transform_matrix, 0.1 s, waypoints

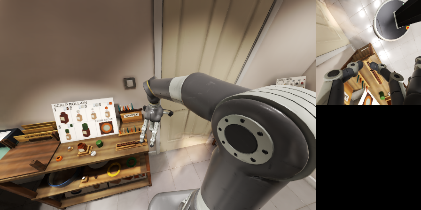R 462 131 212, 0 -1 -100, -91 42 0, 17, tips 0 -26 175, 30 124 157, 0 14 176, -30 124 157. Base. Camera 26 150 721, 79 -7 -61, -8 -100 0
matrix: -0.419 -0.908 0.000 0.462 -0.908 0.419 -0.009 0.131 0.008 -0.003 -1.000 0.212; gripper: 0.017; thumb: 0.000 -0.026 0.175; index: 0.030 0.124 0.157; middle: 0.000 0.014 0.176; ring: -0.030 0.124 0.157
base: 0.000 0.000 0.000

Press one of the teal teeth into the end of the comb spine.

matrix: -0.262 -0.965 -0.002 0.478 -0.965 0.262 0.002 0.206 -0.001 0.002 -1.000 0.214; gripper: 0.020; thumb: 0.000 -0.023 0.176; index: 0.030 0.125 0.158; middle: 0.000 0.020 0.178; ring: -0.030 0.125 0.158
base: 0.000 0.000 -0.001
